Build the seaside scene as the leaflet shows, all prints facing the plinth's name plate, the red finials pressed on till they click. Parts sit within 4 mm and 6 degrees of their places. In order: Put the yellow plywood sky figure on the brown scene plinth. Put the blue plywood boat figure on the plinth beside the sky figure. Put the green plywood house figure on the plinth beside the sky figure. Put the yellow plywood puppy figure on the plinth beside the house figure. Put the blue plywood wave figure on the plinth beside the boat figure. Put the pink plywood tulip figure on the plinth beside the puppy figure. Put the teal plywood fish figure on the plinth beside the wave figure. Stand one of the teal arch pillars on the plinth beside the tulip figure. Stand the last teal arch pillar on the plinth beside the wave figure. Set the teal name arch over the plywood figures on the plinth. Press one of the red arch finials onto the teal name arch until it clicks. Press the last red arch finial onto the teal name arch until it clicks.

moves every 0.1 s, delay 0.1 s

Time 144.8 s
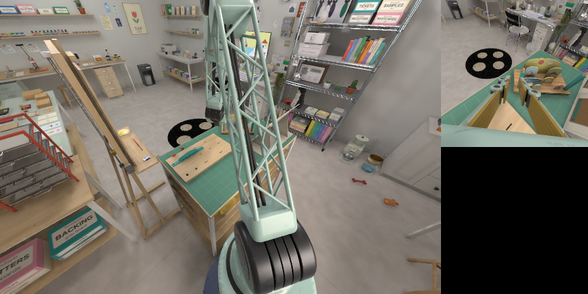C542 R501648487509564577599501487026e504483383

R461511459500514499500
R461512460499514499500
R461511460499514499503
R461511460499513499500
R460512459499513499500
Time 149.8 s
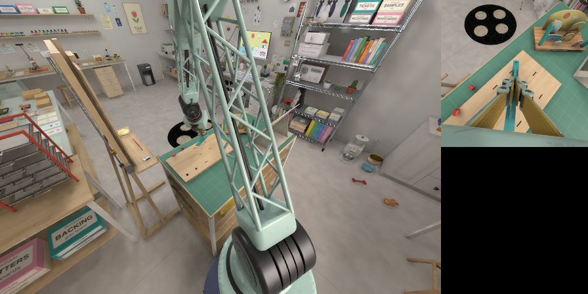C542 R476653454507590544599499486003e493473366

R526490522497502516500
R524489521498504516500
R525488522499502516500
R527485527500499516500
R529492520500491512500
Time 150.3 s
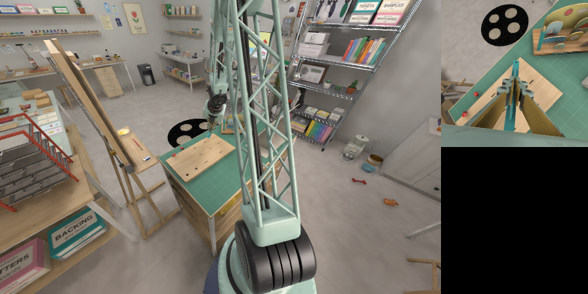C542 R491648465481590539595527486003e520471372

R527488523503486509500
R524490522506482506500
R523491520507482505500
R523492519507482504500
R522492518508482504500
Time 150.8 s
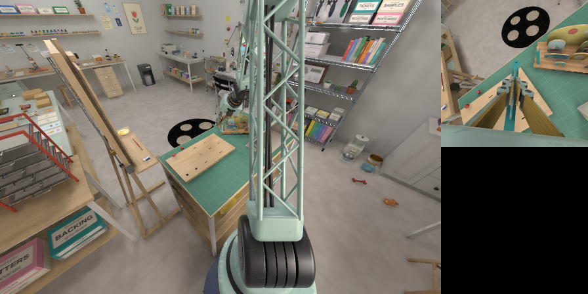C542 R504642476459584536591539514003e539475378

R521492518508482504500
R521492517508482504500
R521493517509482504500
R520493516509482503500
R519493516510482503500
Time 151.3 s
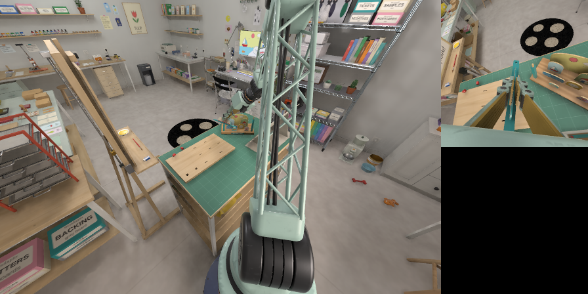C542 R514638484445577531580539545003e550481384

R519493516509483503500
R519493516510483503500
R519494515510483503500
R518494515510483502500
R518494514510483502500
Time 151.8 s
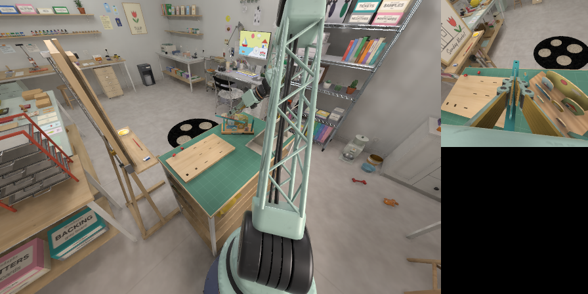C542 R525634492432570522557531576003e564493392

R517493514510483502500
R517494514511483502500
R517494514511483501500
R517495514511483501500
R517495514510483501500
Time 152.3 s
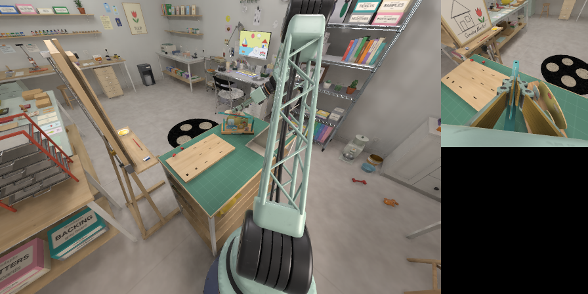C542 R534630499426566512529516594003e571505400

R517496514510484501500
R514503512509486501500
R512511510508488501500
R507519507
R502521503502498501500
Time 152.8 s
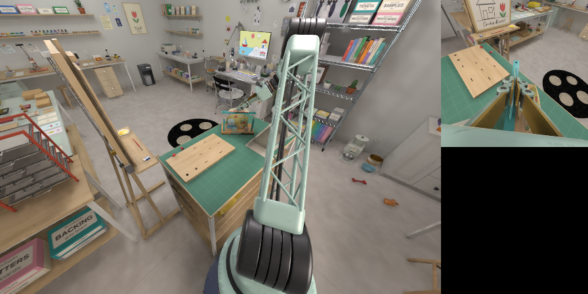C542 R541631505424565502504502600003e576516406

R499516500
R499510500
R500505500
R500503500
R500501500500500499500
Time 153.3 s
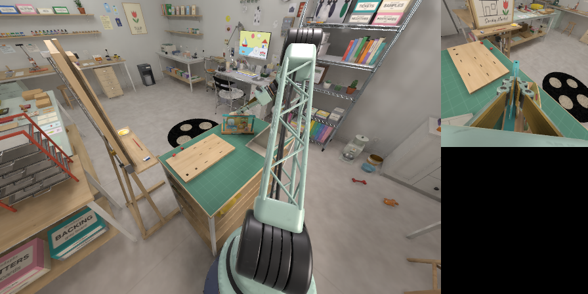C542 R542638506423564502502500600003e577521409

hold
hold
hold
R500501500
R501503499500500499500
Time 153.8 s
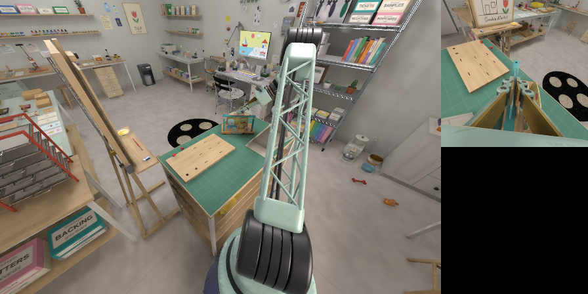C542 R542638506423564502502500600003e577521409

R501505499
R501505500
R501505501
R500506500
R500506500
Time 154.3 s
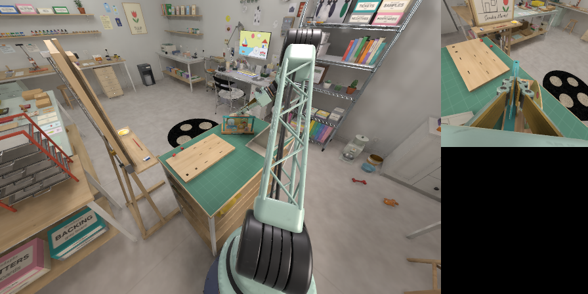C542 R542641506424565502502500600003e577522409

R500506500
R500505500
R500506500
R500505500
R500503500
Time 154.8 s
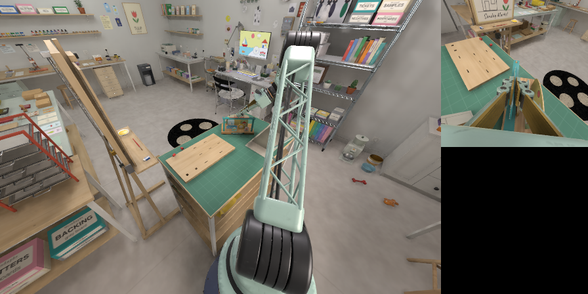C542 R542644506424565502502500600003e577524410

hold
hold
R500500500500499500510
hold
hold
hold
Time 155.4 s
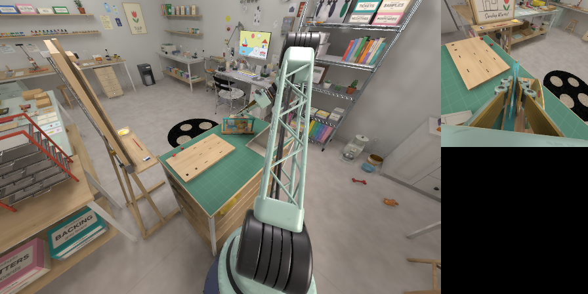C542 R542644506424565501501500600016e577524411

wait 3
R501499500
R505494500
R511485500
R514472499
R513458498500500499500
